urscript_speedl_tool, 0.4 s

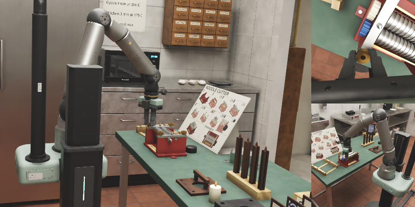R 0 446 1872, 0 100 0, 78 0 -63, 23. Camera 1407, 1 18 98, 100 -7 0

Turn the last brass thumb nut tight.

speedl(in_tool([0.000, 0.000, 0.000, 0.00, 0.00, -0.78]), a=5)
rq_move(173)
